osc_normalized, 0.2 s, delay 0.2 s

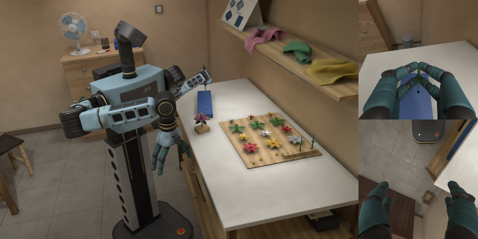R 503 -139 327, 0 0 -100, 0 100 0, 112, tips 19 -66 131, 19 66 131, -19 66 131, -19 -66 131. L -276 779 134, -63 59 -50, 68 73 0, 0, tips 19 7 130, 19 -7 130, -19 -9 131, -19 10 131. Base. Camera 1199 -626 956, -69 53 -48, 64 76 -8

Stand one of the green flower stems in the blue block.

[0.000, 0.000, 0.000, 0.000, 0.000, 0.000, -1.00, 0.000, 0.000, 0.000, 0.000, 0.000, 0.000, 0.000, 0.000, 0.000, 0.000, 0.000, 0.000, 0.002, 0.001, -0.039, 0.000, 0.000, 0.000, 1.00, 0.000, 0.000, 0.000, 0.000, 0.000, 0.000, 0.000, 0.000, 0.000, 0.000, 0.000, 0.000, 0.000, 0.000, 0.000]
